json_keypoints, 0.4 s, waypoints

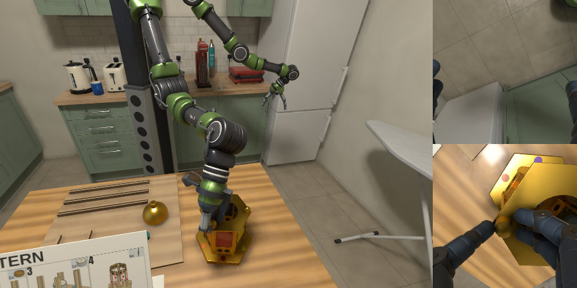R 491 -644 1022, 0 2 -100, 11 99 2, 21, tips 0 -19 145, 12 18 146, -12 18 147. L 568 399 953, 0 0 -100, -100 0 0, 126, tips 0 75 145, 12 -74 147, -12 -74 147. Base. Camera 601 -964 1484, -26 80 -54, 95 31 1
{"right": {"points": [491.1, -646.0, 1141.7, 488.5, -663.8, 1021.3, 492.9, -623.5, 1022.1], "thumb": [0.0, -19.3, 145.4], "index": [11.5, 18.4, 146.4], "middle": [-11.5, 18.3, 146.7]}, "left": {"points": [567.7, 398.9, 1073.0, 494.5, 399.1, 953.1, 640.6, 398.9, 952.9], "thumb": [0.0, 75.2, 145.4], "index": [11.5, -74.1, 146.5], "middle": [-11.5, -74.1, 146.5]}, "base": [0.0, 0.0, 0.000]}

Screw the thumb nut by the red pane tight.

{"right": {"points": [491.1, -646.7, 1142.3, 499.8, -660.0, 1022.3, 482.4, -632.1, 1022.4], "thumb": [0.0, -18.9, 145.6], "index": [11.5, 10.4, 146.5], "middle": [-11.5, 11.4, 146.8]}, "left": {"points": [567.9, 398.7, 1073.0, 494.7, 399.1, 953.2, 640.8, 398.9, 952.9]}, "base": [0.1, 0.1, 0.000]}
